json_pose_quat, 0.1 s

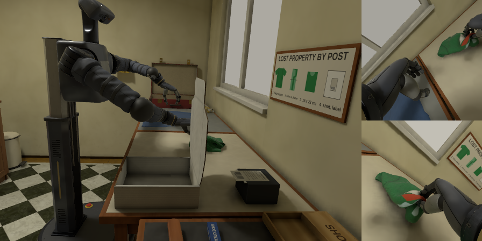R 581 26 73, 52 4 -85, 85 7 53, 1, tips 17 43 123, 21 59 126, 4 58 126, -13 52 122, -28 54 109. L 438 303 203, 14 -1 -99, -99 7 -14, 46, tips 15 -16 124, 21 -78 125, 4 -78 125, -12 -78 122, -28 -80 110. Base. Camera 495 -1186 442, 0 97 -23, 100 1 5
{"right": {"position": [0.581, 0.026, 0.073], "rotation": [0.187, 0.654, 0.705, 0.199], "gripper": 0.001, "thumb": [0.017, 0.043, 0.123], "index": [0.021, 0.059, 0.126], "middle": [0.004, 0.058, 0.126], "ring": [-0.013, 0.052, 0.122], "little": [-0.028, 0.054, 0.109]}, "left": {"position": [0.438, 0.303, 0.203], "rotation": [0.047, -0.680, 0.730, -0.051], "gripper": 0.046, "thumb": [0.015, -0.016, 0.124], "index": [0.021, -0.078, 0.125], "middle": [0.004, -0.078, 0.125], "ring": [-0.012, -0.078, 0.122], "little": [-0.028, -0.080, 0.110]}, "base": [0.000, 0.000, 0.000]}

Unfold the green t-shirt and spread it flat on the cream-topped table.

{"right": {"position": [0.572, 0.023, 0.065], "rotation": [0.189, 0.654, 0.705, 0.199], "gripper": 0.000, "thumb": [0.018, 0.067, 0.110], "index": [0.020, 0.041, 0.118], "middle": [0.004, 0.048, 0.122]}}
